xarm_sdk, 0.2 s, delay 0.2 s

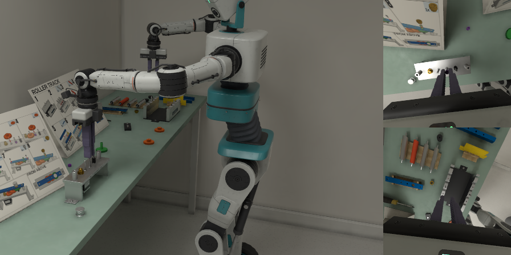R 514 -310 184, 0 0 -100, -98 -22 0, 20. L 433 510 120, 0 0 -100, 4 -100 0, 11. Base. Camera -265 1754 719, 25 -91 -33, -96 -28 4
right.set_servo_cartesian([514.2, -309.7, 184.3, -179.9, 0.1, -77.5])
right.set_gripper_position(132)
left.set_servo_cartesian([432.5, 510.2, 120.0, -179.9, 0.0, 2.0])
left.set_gripper_position(75)
base.move(0.0, 0.0, 0.0)

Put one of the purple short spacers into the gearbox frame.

right.set_servo_cartesian([514.4, -309.7, 184.2, -180.0, 0.2, -77.5])
left.set_servo_cartesian([432.8, 509.4, 96.5, -179.9, 0.0, 2.0])
left.set_gripper_position(0)
base.move(-0.1, 0.0, 0.0)
